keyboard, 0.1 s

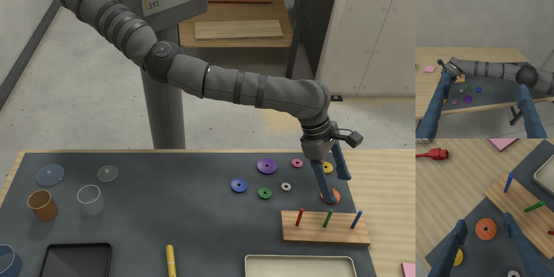R 312 745 539, 40 87 -30, -60 0 -80, 70. L 135 367 865, -22 41 -89, -97 4 25, 124. Camera 1654, 0 73 68, 100 1 0

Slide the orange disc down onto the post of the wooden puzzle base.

R> f6 x8
